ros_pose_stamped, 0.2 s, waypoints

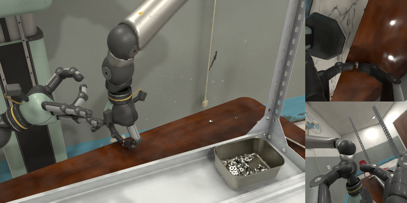R 410 80 985, 27 86 43, 94 -14 -32, 15, tips 0 -17 129, 23 101 131, 0 15 130, -23 99 132. L 381 176 746, 0 0 -100, 96 27 0, 11, tips 0 15 129, 23 -102 130, 0 -13 131, -23 -102 130. Camera 990 -105 1313, -72 44 -54, 53 85 0
right_pose: {position: {x: 0.4096, y: 0.0805, z: 0.9850}, orientation: {x: -0.480, y: -0.234, z: -0.582, w: 0.613}}
right_gripper: {position: 0.0150}
right_thumb: {thumb_x: 0.0000, thumb_y: -0.0173, thumb_z: 0.1291}
right_index: {index_x: 0.0230, index_y: 0.1007, index_z: 0.1309}
right_middle: {middle_x: 0.0000, middle_y: 0.0154, middle_z: 0.1302}
right_ring: {ring_x: -0.0230, ring_y: 0.0993, ring_z: 0.1321}
left_pose: {position: {x: 0.3811, y: 0.1760, z: 0.7458}, orientation: {x: -0.606, y: -0.796, z: -0.001, w: 0.002}}
left_gripper: {position: 0.0107}
left_thumb: {thumb_x: 0.0000, thumb_y: 0.0153, thumb_z: 0.1292}
left_index: {index_x: 0.0230, index_y: -0.1017, index_z: 0.1300}
left_middle: {middle_x: 0.0000, middle_y: -0.0131, middle_z: 0.1306}
left_ring: {ring_x: -0.0230, ring_y: -0.1017, ring_z: 0.1301}

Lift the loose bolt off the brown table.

right_pose: {position: {x: 0.4097, y: 0.0804, z: 0.9850}, orientation: {x: -0.480, y: -0.234, z: -0.582, w: 0.613}}
right_gripper: {position: 0.0154}
right_thumb: {thumb_x: 0.0000, thumb_y: -0.0171, thumb_z: 0.1290}
right_index: {index_x: 0.0230, index_y: 0.1035, index_z: 0.1290}
right_middle: {middle_x: 0.0000, middle_y: 0.0162, middle_z: 0.1306}
right_ring: {ring_x: -0.0230, ring_y: 0.1013, ring_z: 0.1301}
left_pose: {position: {x: 0.3811, y: 0.1760, z: 0.7459}, orientation: {x: -0.606, y: -0.796, z: -0.001, w: 0.003}}
left_gripper: {position: 0.0032}
left_thumb: {thumb_x: 0.0000, thumb_y: 0.0123, thumb_z: 0.1292}
left_index: {index_x: 0.0230, index_y: -0.1028, index_z: 0.1293}
left_middle: {middle_x: 0.0000, middle_y: -0.0081, middle_z: 0.1306}
left_ring: {ring_x: -0.0230, ring_y: -0.1028, ring_z: 0.1293}
